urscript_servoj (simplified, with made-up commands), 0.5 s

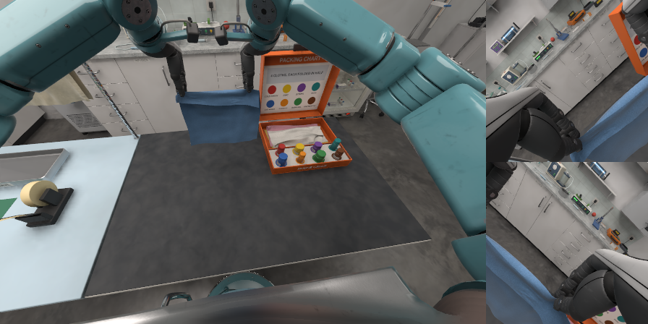R joints 100 22 -69 88 57 -93 58, 602 -89 293, 1 0 -100, 100 0 1, 0, tips 15 38 124, 21 49 125, 6 48 125. L joints 102 23 -72 87 59 -92 59, 603 95 298, 0 0 -100, -100 0 0, 0, tips 16 -33 125, 21 -46 124, 6 -44 124. Torso joints 274. Base. Head -8 52. Camera 156 -10 522, 61 -9 -79, -14 -99 0
right: servoj([1.7415, 0.3862, -1.2087, 1.5314, 0.9866, -1.6224, 1.0167])
right: rq_move(255)
right: set_thumb([0.015, 0.038, 0.124])
right: set_index([0.021, 0.049, 0.125])
right: set_middle([0.006, 0.048, 0.125])
left: servoj([1.7833, 0.4064, -1.2526, 1.5241, 1.0311, -1.6021, 1.0247])
left: rq_move(255)
left: set_thumb([0.016, -0.033, 0.125])
left: set_index([0.021, -0.046, 0.124])
left: set_middle([0.006, -0.044, 0.124])
set_torso([0.274])
set_base([0.000, 0.000, 0.0000])
set_head([-0.1387, 0.9072])

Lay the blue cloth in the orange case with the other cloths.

right: servoj([1.6863, 0.3610, -1.2346, 1.4420, 0.9343, -1.5347, 0.9773])
right: set_thumb([0.019, 0.068, 0.110])
right: set_index([0.019, 0.029, 0.115])
right: set_middle([0.005, 0.039, 0.120])
left: servoj([1.7233, 0.3824, -1.2793, 1.4358, 0.9755, -1.5110, 0.9847])
left: rq_move(254)
left: set_thumb([0.019, -0.066, 0.110])
left: set_index([0.018, -0.027, 0.114])
left: set_middle([0.005, -0.037, 0.120])
